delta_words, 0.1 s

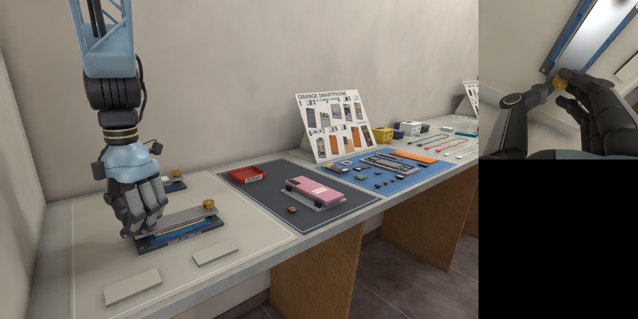R -224 301 468, -1 100 0, 89 0 -46, 19, tips 0 -20 175, 30 8 175, 0 23 179, -30 6 174. Base. Camera 358, 0 33 94, 100 1 0

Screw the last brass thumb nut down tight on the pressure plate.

R right 2 near 1 cw 3 close 15t500519491i500501500m500479492r500500499 B500500500
